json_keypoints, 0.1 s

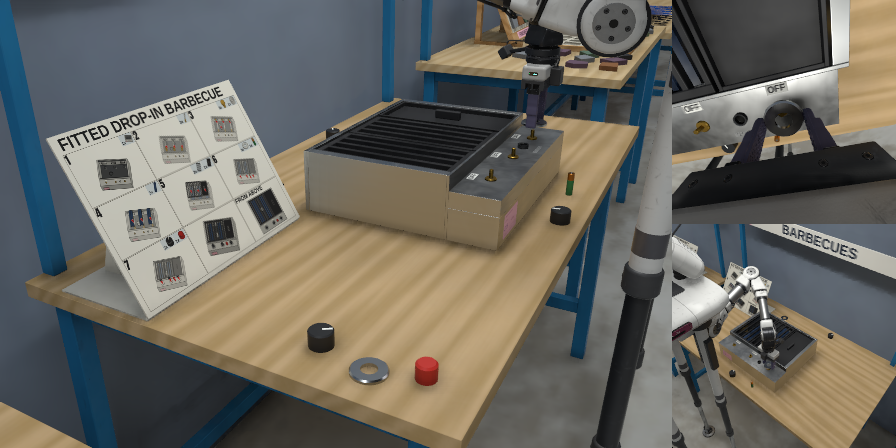R 398 -249 144, 0 0 -100, -1 -100 0, 53. Base. Camera 84 1170 543, 45 -79 -42, -87 -49 -2
{"arm": {"points": [398.1, -249.4, 264.2, 398.9, -213.1, 144.2, 397.9, -285.7, 144.2]}, "base": [0.0, 0.0, 0.000]}

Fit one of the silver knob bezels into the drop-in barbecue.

{"arm": {"points": [398.0, -248.9, 261.6, 399.0, -217.6, 141.6, 398.2, -280.2, 141.6]}, "base": [0.1, -0.1, 0.000]}
